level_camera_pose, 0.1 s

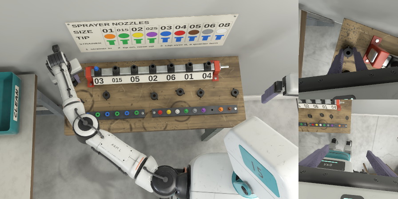R 394 905 230, 0 100 0, 100 0 -6, 128. L -352 1384 437, 0 100 0, 87 0 49, 31. Base. Camera 1399, -1 97 25, 100 1 0
R599726307500600500600500494128 L412846359500600500587500549031 B500500500

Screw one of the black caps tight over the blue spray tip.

L412843359500600500587500549021
